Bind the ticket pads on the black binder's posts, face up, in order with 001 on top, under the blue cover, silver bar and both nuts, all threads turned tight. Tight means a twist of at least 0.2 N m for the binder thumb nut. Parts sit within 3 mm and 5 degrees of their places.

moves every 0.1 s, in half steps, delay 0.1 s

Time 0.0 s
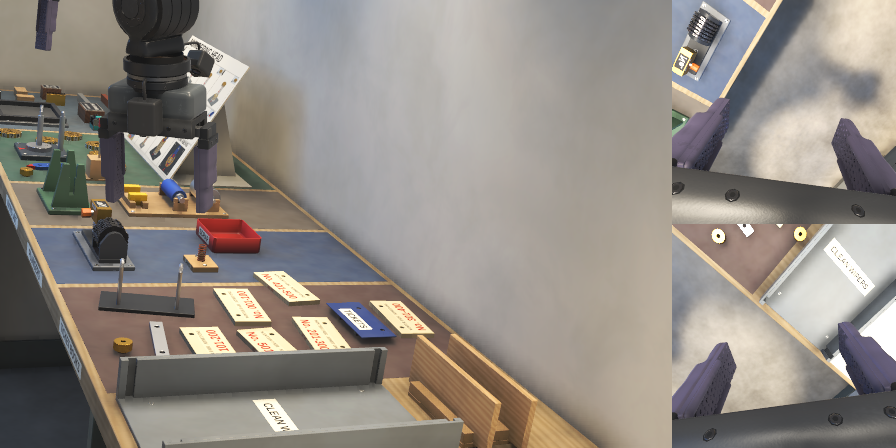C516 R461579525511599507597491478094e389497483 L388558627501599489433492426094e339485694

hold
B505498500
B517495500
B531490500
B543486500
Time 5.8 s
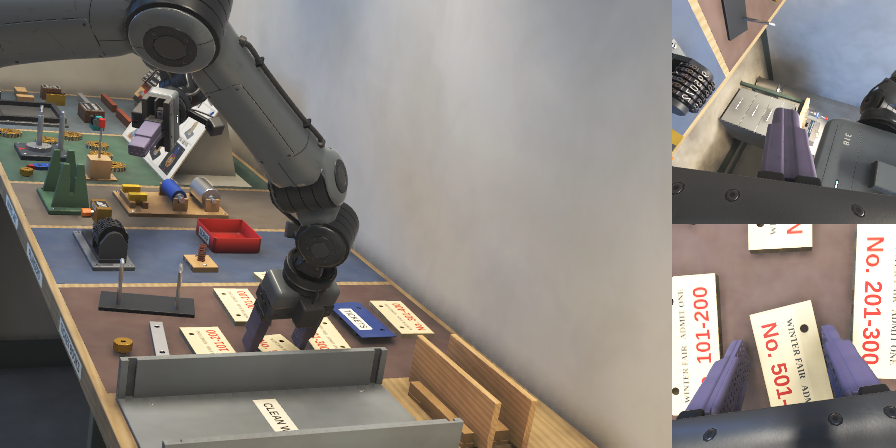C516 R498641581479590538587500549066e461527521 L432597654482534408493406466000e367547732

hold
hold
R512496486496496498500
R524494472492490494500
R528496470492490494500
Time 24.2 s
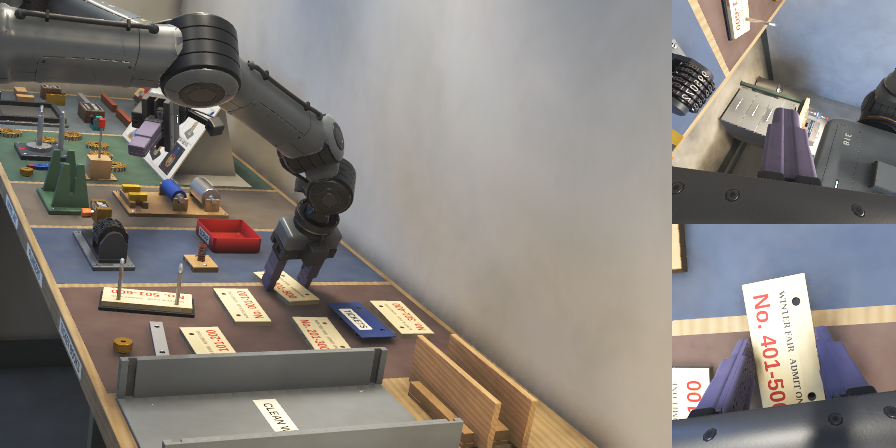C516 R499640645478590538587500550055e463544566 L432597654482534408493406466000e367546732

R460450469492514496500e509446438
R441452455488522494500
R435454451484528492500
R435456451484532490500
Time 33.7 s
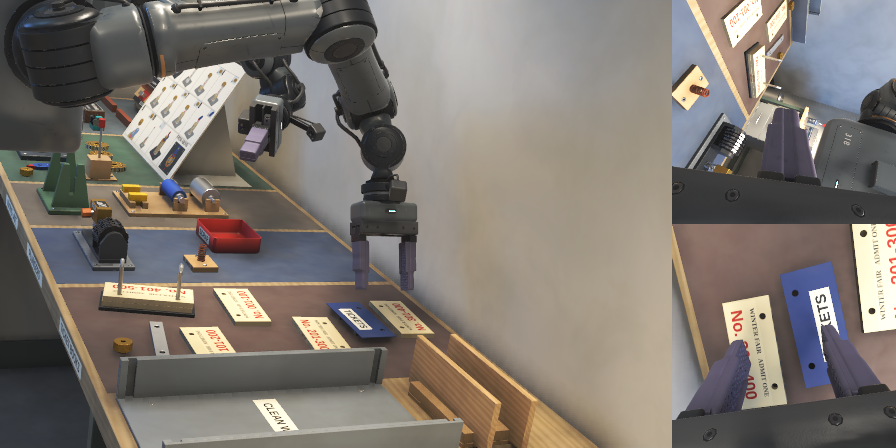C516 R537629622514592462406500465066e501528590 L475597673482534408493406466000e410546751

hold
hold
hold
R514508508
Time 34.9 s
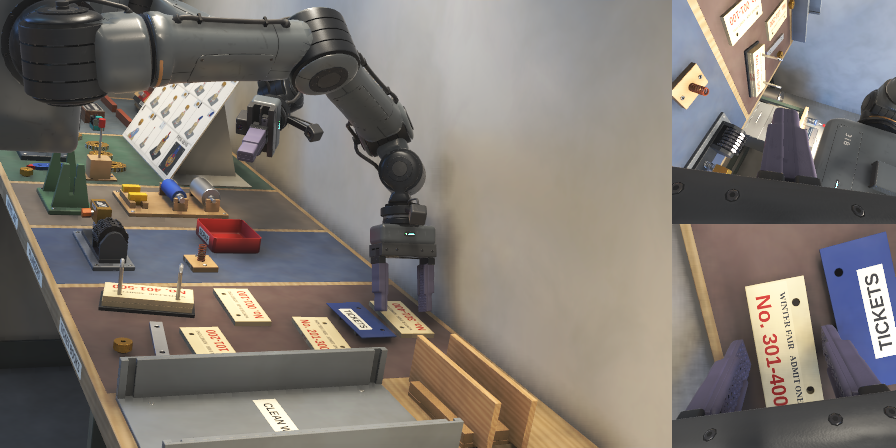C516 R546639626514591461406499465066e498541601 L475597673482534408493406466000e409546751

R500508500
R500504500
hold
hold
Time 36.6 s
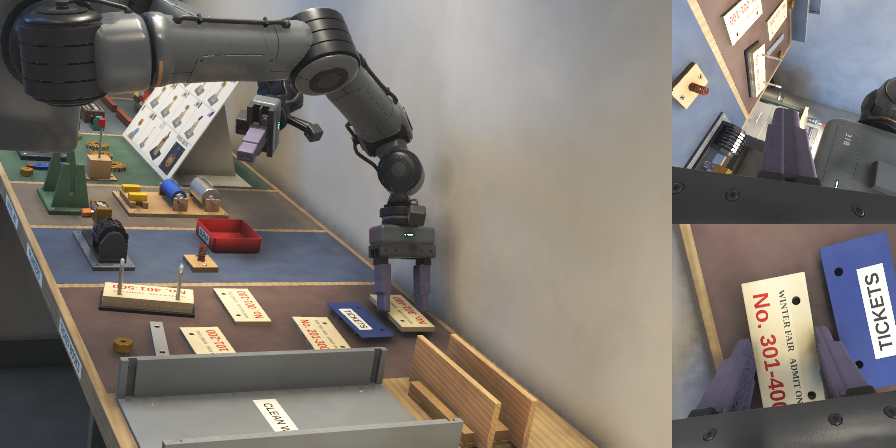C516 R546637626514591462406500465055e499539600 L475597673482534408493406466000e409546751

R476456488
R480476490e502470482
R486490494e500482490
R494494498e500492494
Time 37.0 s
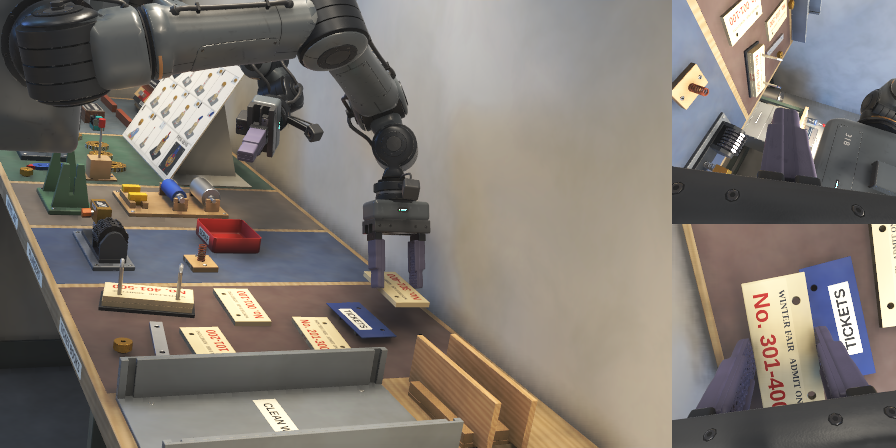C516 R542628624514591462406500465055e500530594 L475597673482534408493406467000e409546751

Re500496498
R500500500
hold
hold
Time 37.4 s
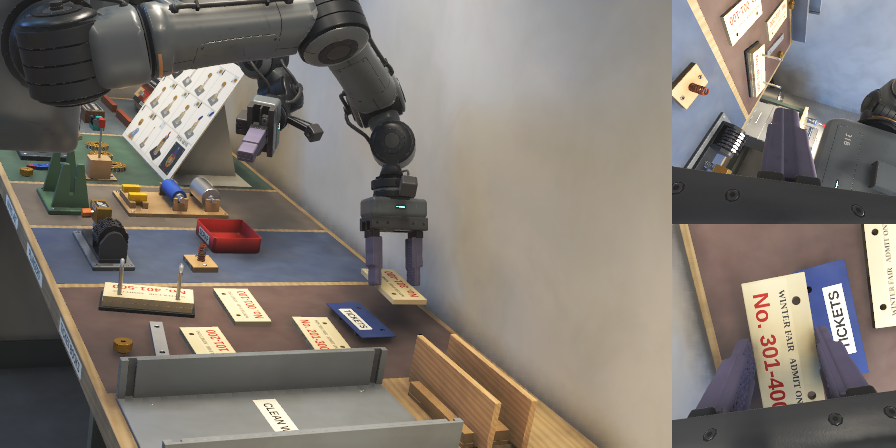C516 R541627624514591462406500465055e500529594 L475597673482534408493406466000e409546751

B499500500
B492500500
B479499500
B465499500
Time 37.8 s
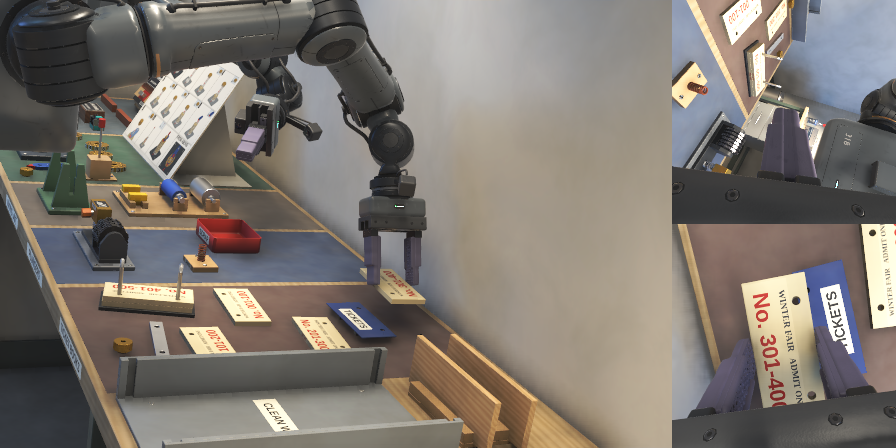C516 R538627623514591462406500465055e496529592 L472596672482534408493406466000e406546749

B453499500
B446498501
B443498501
B444498500
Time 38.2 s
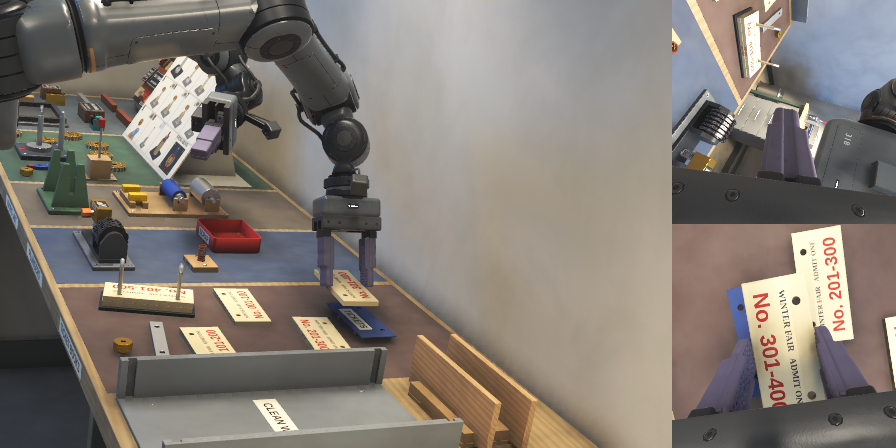C516 R519627614514591462406500465055e481529585 L453597663482534408493406466000e391546742

B450499500
B460499500
B473499500
B487500500
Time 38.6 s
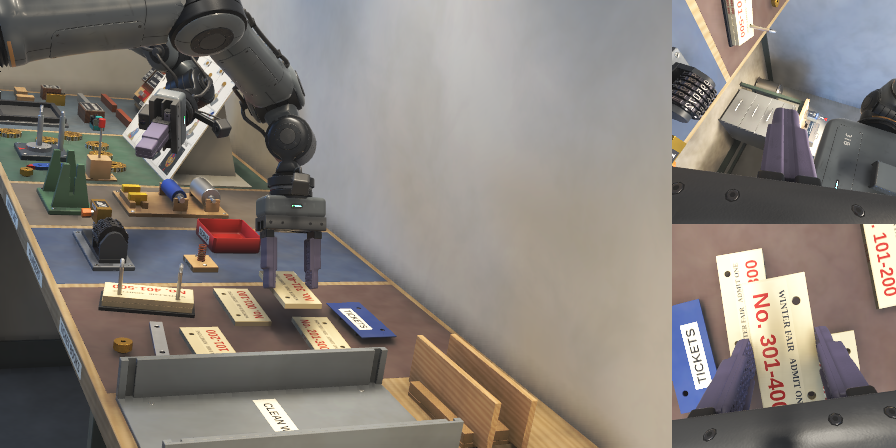C516 R500628605514591462406500465055e461529576 L434597654482534408493406467000e370546732

hold
hold
hold
hold
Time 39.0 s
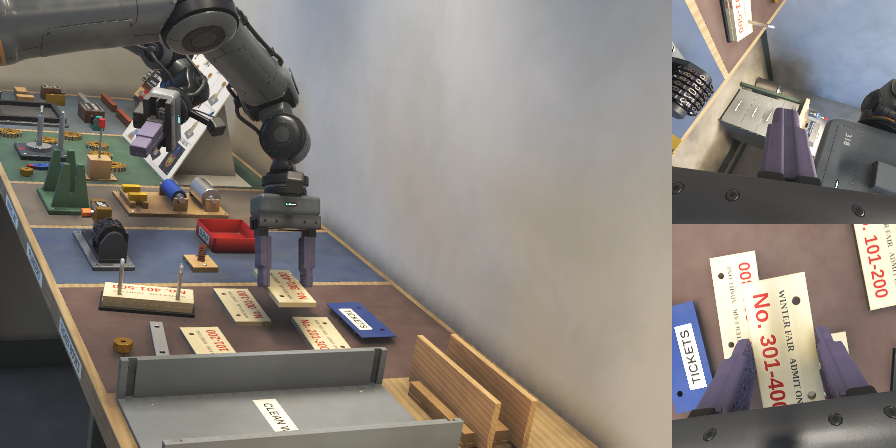C516 R499627605514591462406500465055e458529574 L433597654482534408493406466000e367546731

hold
hold
R488490502502490502500
R472480502504478504500
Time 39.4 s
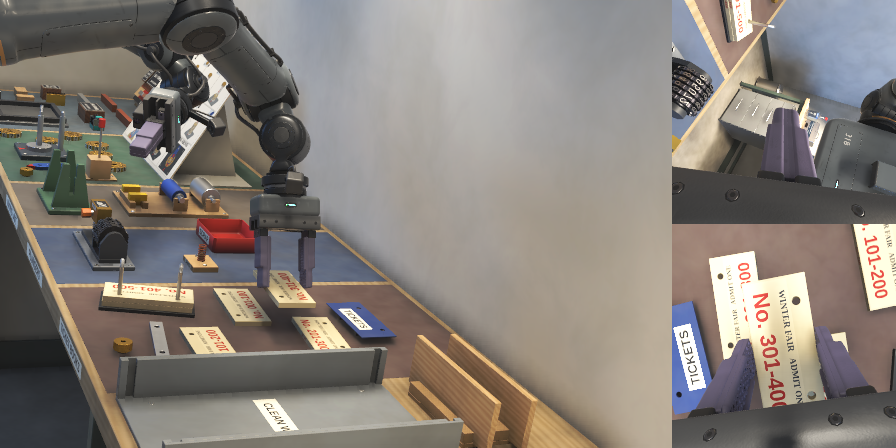C516 R499627605514591462407500464055e458529575 L433597654482534408493406466000e367546731

R454468501506470504500
R440460501508464506500
R430466503508462506500
R424480501506464504500
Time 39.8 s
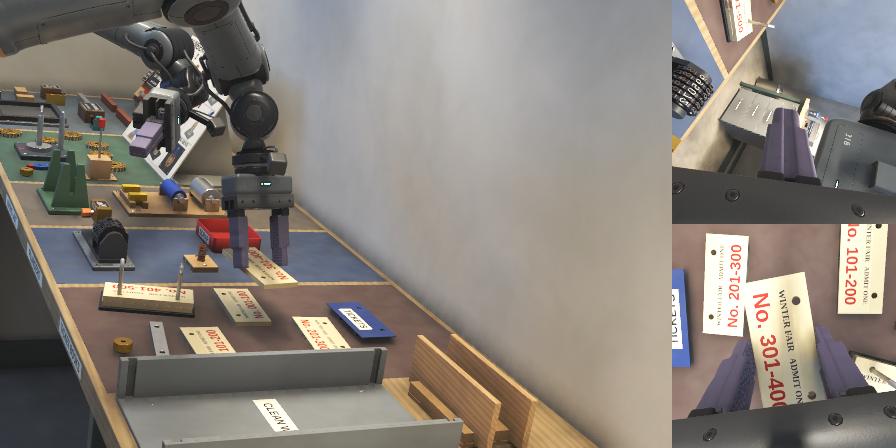C516 R487620605520594471418499442055e459520565 L433597653482534408493406467000e367546731

R418492503504464502500e494470474
R416498503504464502500e494476484
R416502501504464502500e494480488
R418502501504464500500e494486494
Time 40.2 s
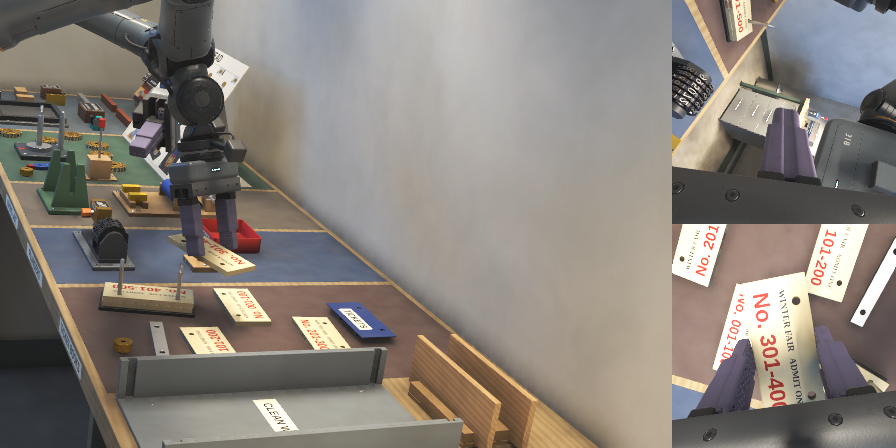C516 R467618605526595482441501420055e458512557 L433597653482534408493406466000e367546731

R424504503502462498500e494490504
R434506503502462498500
R454508503502464498500
R476508502502464496500
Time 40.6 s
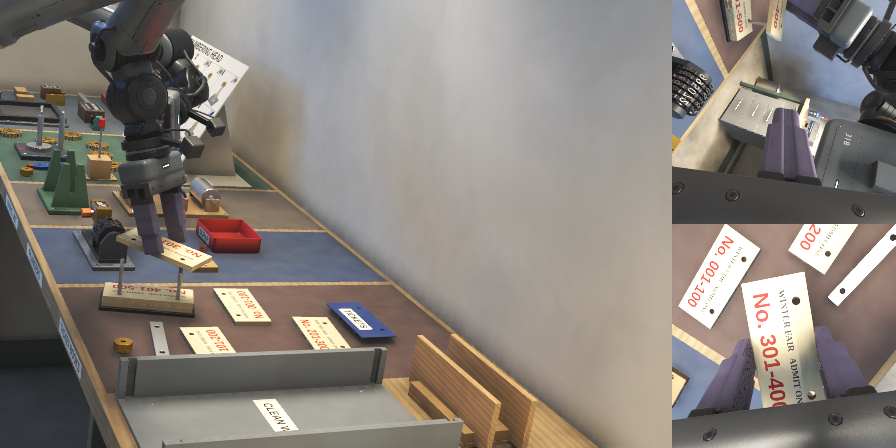C516 R453619606531595491463504407055e457510558 L433597654482534408493406466000e367546731

R488506502500464494500
R496504502498462494500
R500502502492454496500
R500500502484452500500e494490502
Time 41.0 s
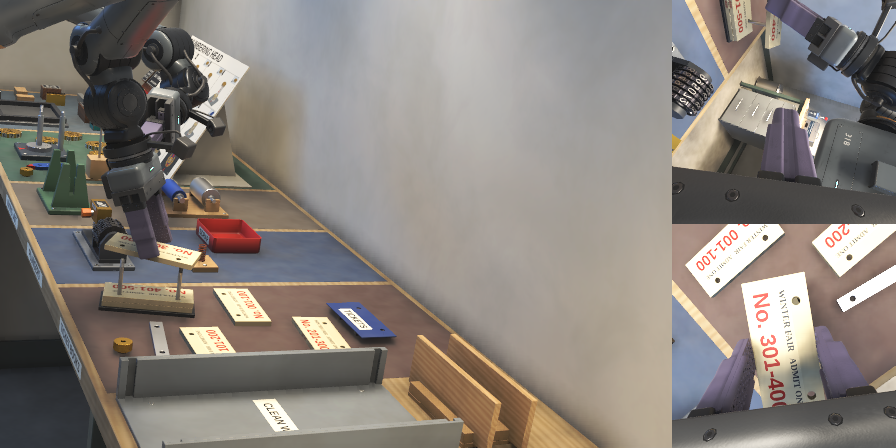C516 R451620606536593500492503400055e457510558 L433597653482534408493406466000e367546731

R500500502486466500500
R502500500494482500500
R500500498
hold
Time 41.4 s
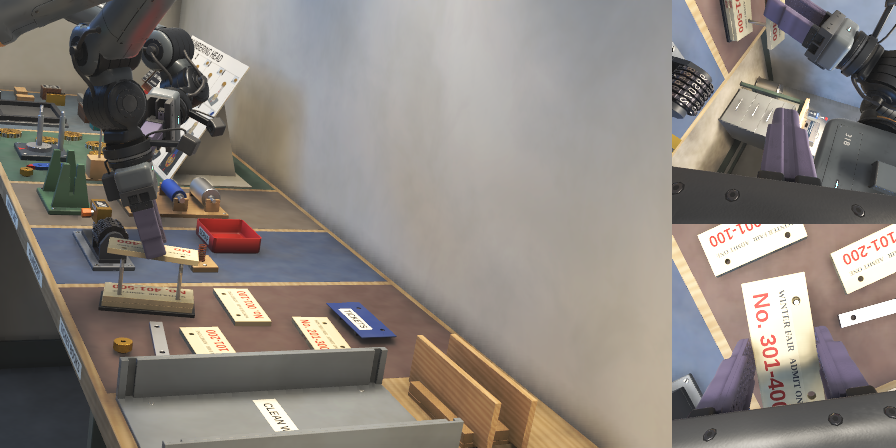C516 R451621607536593501515496401055e456509558 L433597654482534408493406466000e367546731

R500498502500500500500
hold
R500500500
R500502500
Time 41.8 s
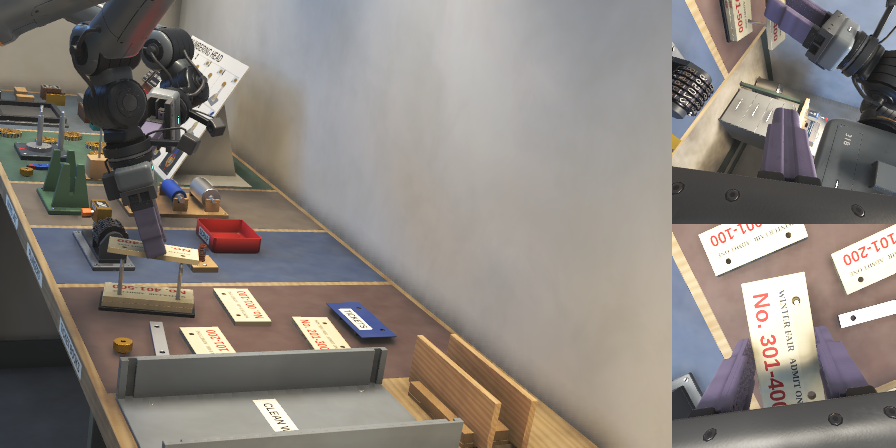C516 R451620607536593501515496401055e456509558 L433597653482534408493406466000e367546731

R500504500
R500508500500500498500
R500510500
R500512500
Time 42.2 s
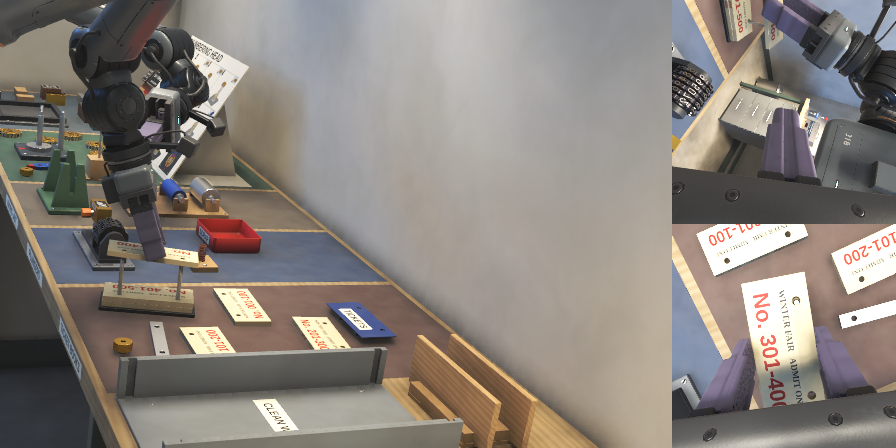C516 R451622607537593501515495401055e456510559 L433597653482534408493406466000e367546731

R500516500
R500520502
R500524502
R500530500502500498500
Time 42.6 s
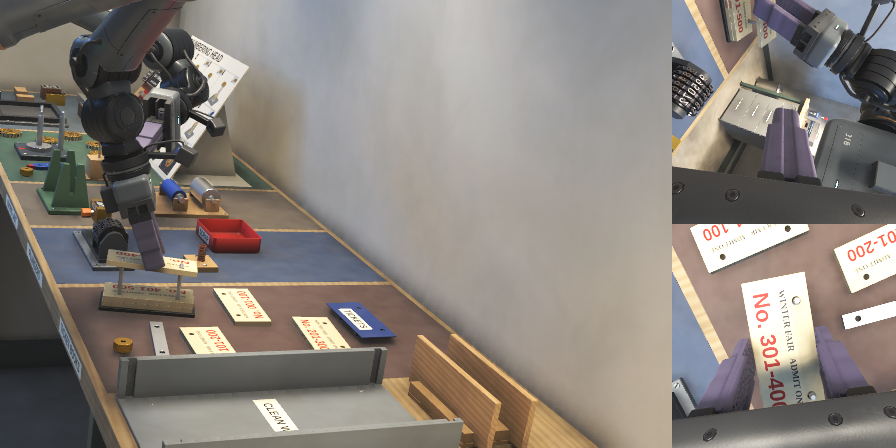C516 R451626607537593501515495401055e457512561 L433597653482534408493406467000e367546731

R500536500506500496500
R500536500508500494500
R500532500506500494500
R500520500
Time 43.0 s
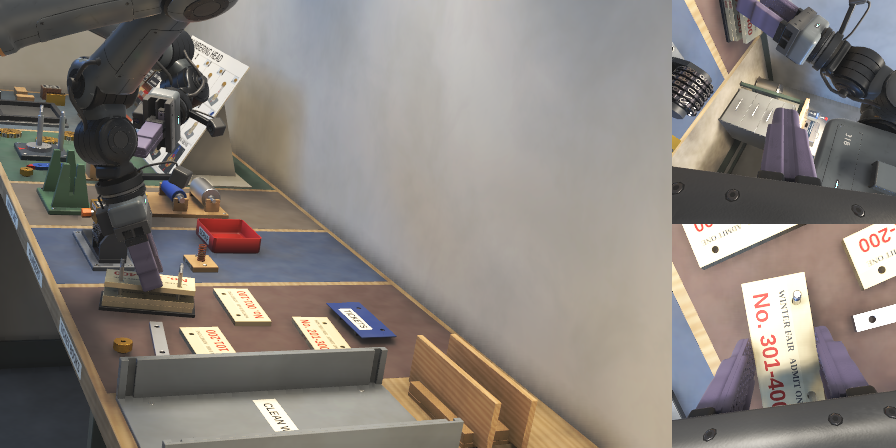C516 R451633607540592505515499401055e459518563 L433597653482534408493406466000e367546731

R500510498
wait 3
R500502500500500500511
hold
hold
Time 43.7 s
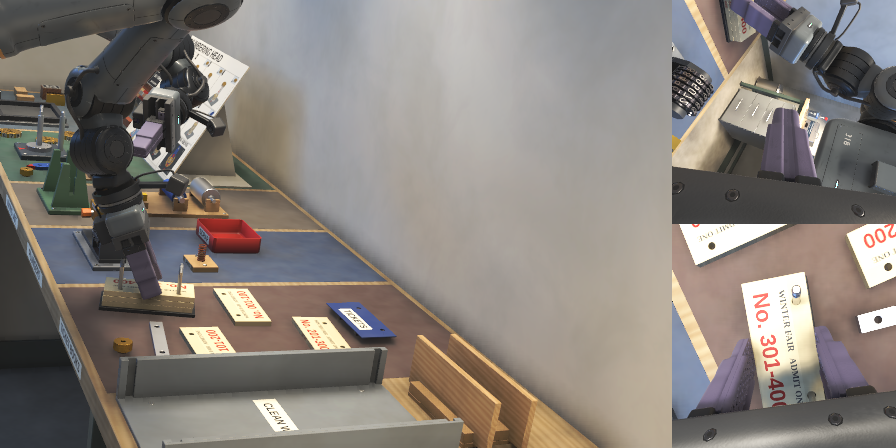C516 R451635607541591506515499401055e459521565 L433597653482534408493406466000e367546731

hold
hold
hold
R500488500e496484498
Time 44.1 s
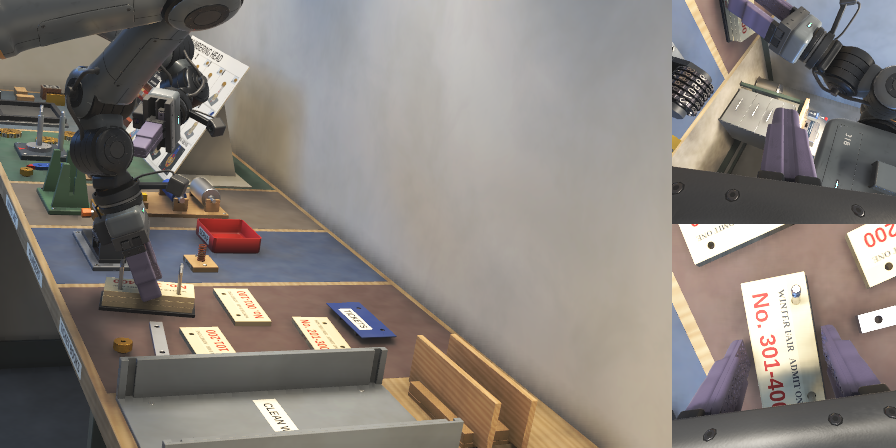C516 R451636606541591506515499401066e459521565 L433597653482534408493406466000e367546731

R498468500e492472492
R502444500e490456476
R506424498e486440460
R528430496500494504500e491450434
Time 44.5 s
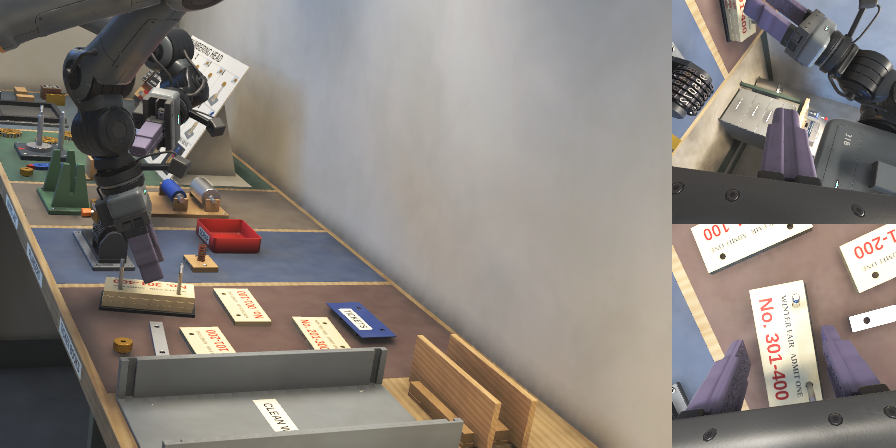C516 R451626606541591506515499401066e458515562 L433597654482534408493406466000e367546731

R562462493500484508500
R588488489500476510500
R592498489500470514500e523544380
R592504489500466514500e519554390
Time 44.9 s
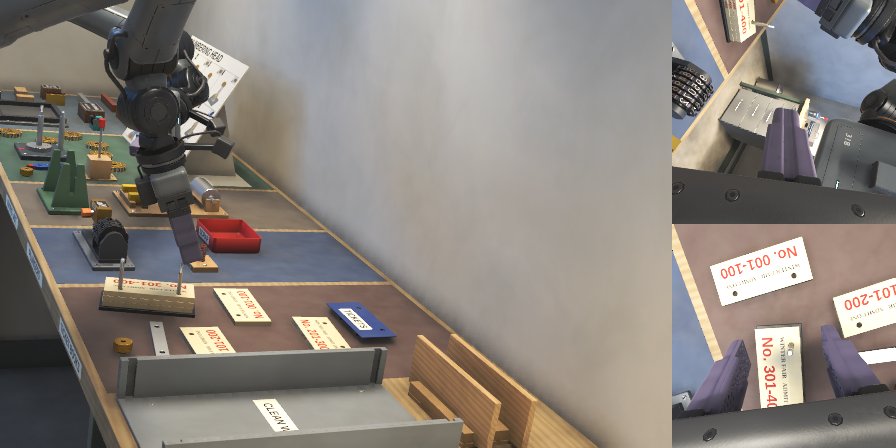C516 R466619605534593511529501404066e459510543 L433597653482534408493406467000e367546731

R592508487502464512500e511556410
R592512489504464512500e505546434
R590522489506464512500
R588528489506464510500
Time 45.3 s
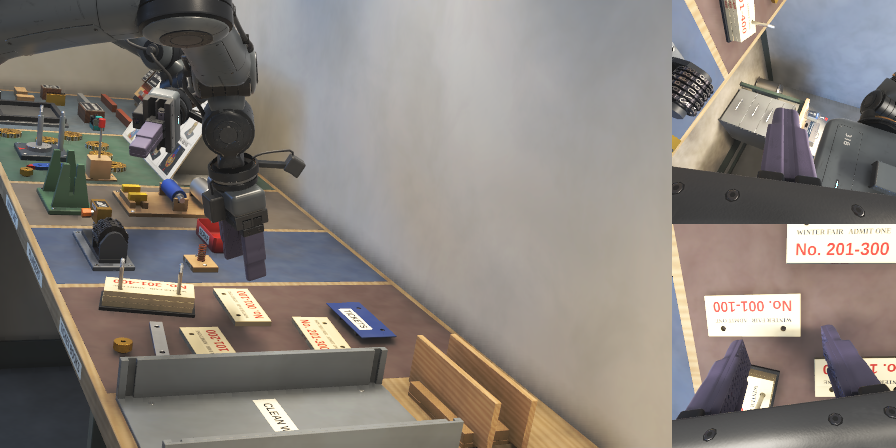C516 R486621602519596520553507415066e461522523 L433597653482534408493406466000e367546731

R586530491508464510500e510542492
R584530491510464508500e512546502
R582530489510464508500
R568524491512464506500
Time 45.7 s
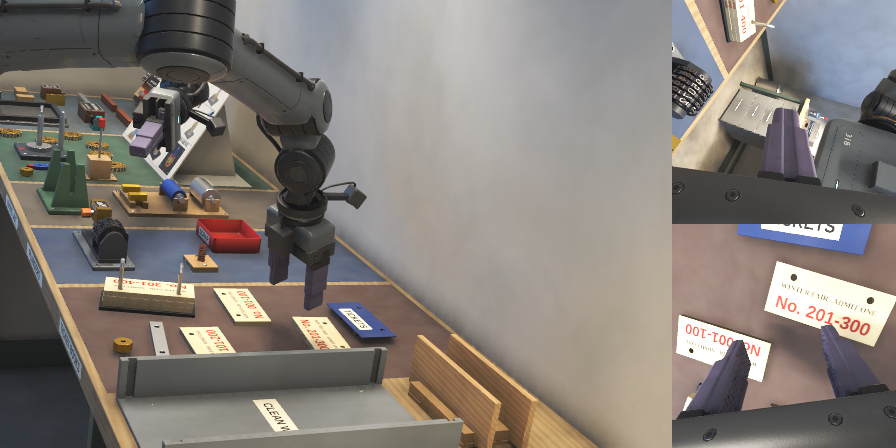C516 R505628600505595530573517433066e463530521 L433597653482534408493406466000e367546731

R548514497514464506500e510536520
R528508498514466506500
R512504500514466504500
R504502502512460496500
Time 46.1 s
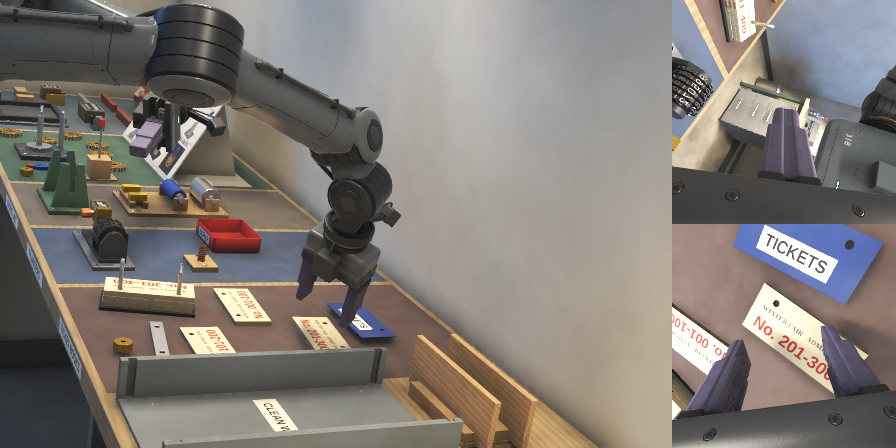C516 R515631599491592539587527458066e466537526 L433597653482534408493406466000e367546731

R500502500510454486500
R498500502510446478500e500500500
R500500500510438472500e500508498
R500500500510440472500
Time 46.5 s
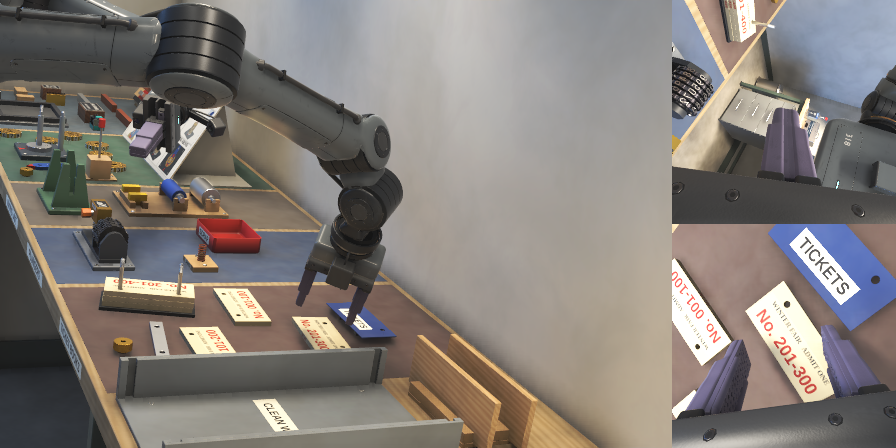C516 R515631599486590541598517496066e466538528 L433597653482534408493406466000e367546731

R500500500508450476500e500500496
R500500500506464484500
R500500500502480492500
R500500500500492496500
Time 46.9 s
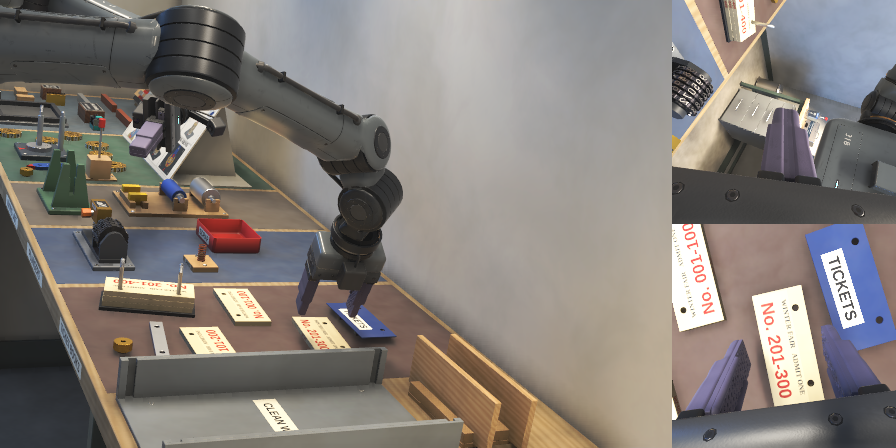C516 R515631599486590541596501530066e466538528 L433597653482534408493406466000e367546731

hold
hold
R500518500
R500536500
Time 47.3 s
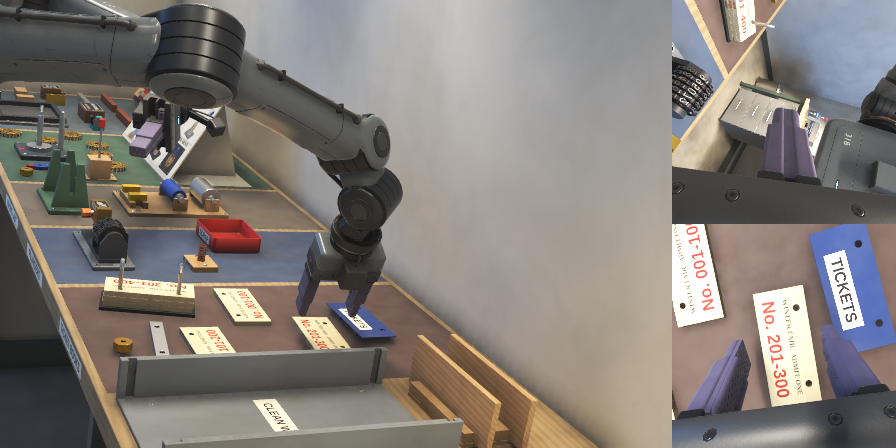C516 R515632599486590541595500531066e466538528 L433597653482534408493406466000e367546731

R498542500
R500534500
R500522500
R502510500
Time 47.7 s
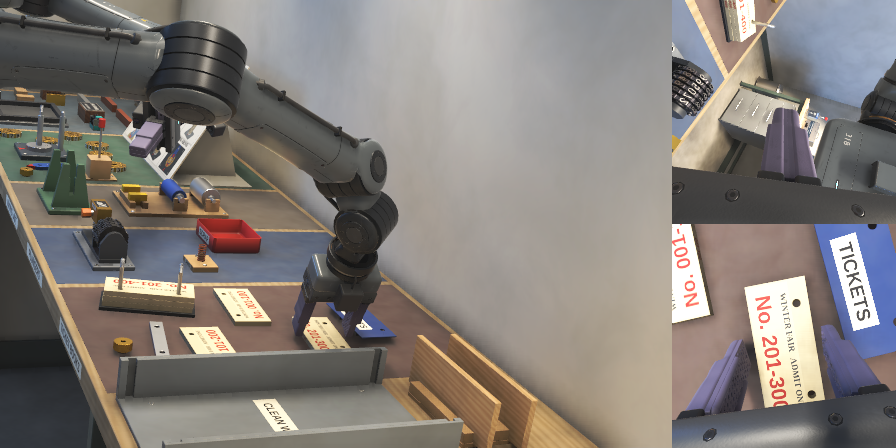C516 R515640599486590541595500531066e467542530 L433597653482534408493406466000e367546731

hold
R500502498
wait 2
R500500500500500500460
R500500500500500500460
R500500500500500500460
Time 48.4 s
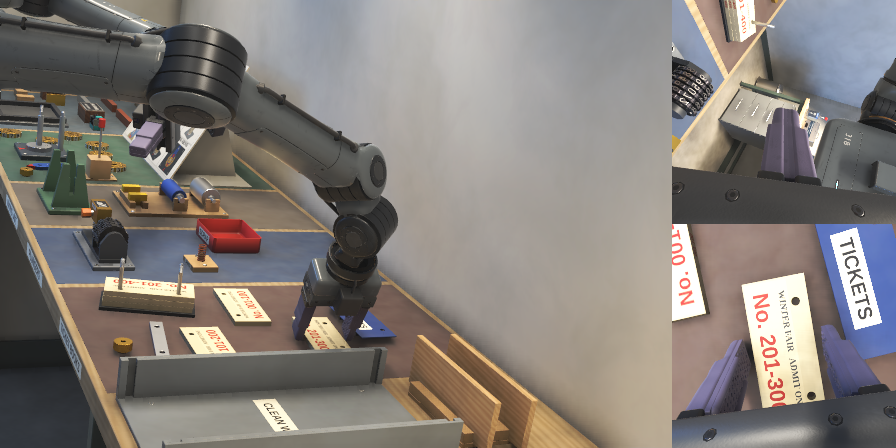C516 R515641599486590541595500531066e467543530 L433597653482534408493406466000e367546731

hold
R500500500500500500460
R500500500500500500490
R500496500500500500490
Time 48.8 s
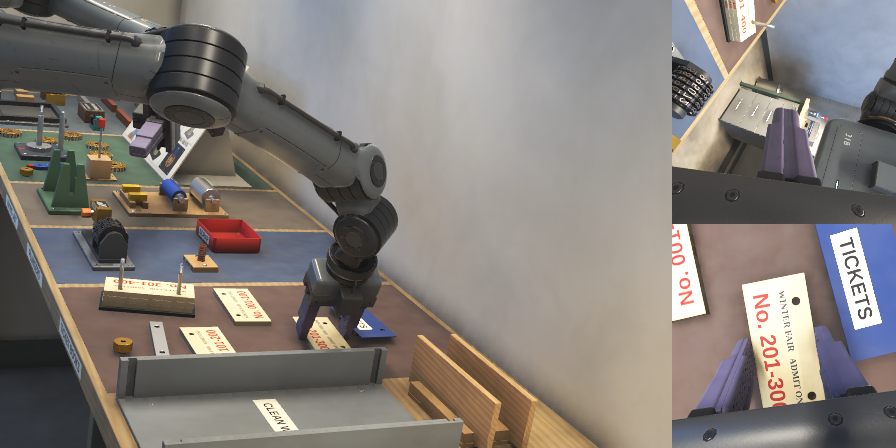C516 R515641599486590541595500531055e467543530 L433597653482534408493406466000e367546731

R498482500500500500490
R492464502
R470454504496510500500
R446452507490520498500
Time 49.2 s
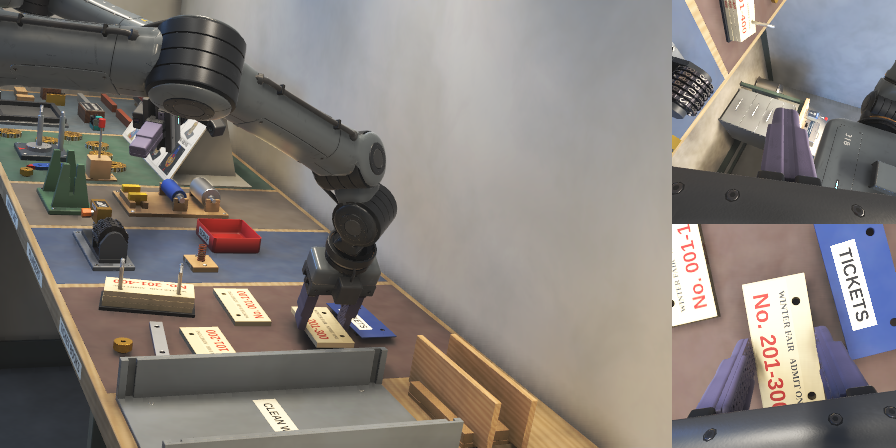C516 R513635599487590541595500530055e466541528 L433597653482534408493406466000e367546731

R432454509488528498500
R426456511486532498500
R424458511486534498500
R424460509488534496500
